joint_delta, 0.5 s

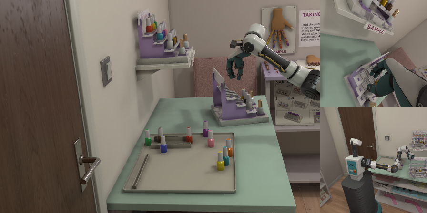R joints 46 60 90 32 -99 36, 481 -628 229, 1 -2 -100, 66 -75 3, 23, tips 15 28 125, 24 66 126, 6 66 125, -10 40 66, -22 39 60. Torso joints 248. Base. Camera 474 1148 691, 19 -93 -31, -98 -17 -8

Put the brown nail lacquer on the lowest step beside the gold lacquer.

R449460639560480490501t499500500i500500500m500500500r500500500l500500500
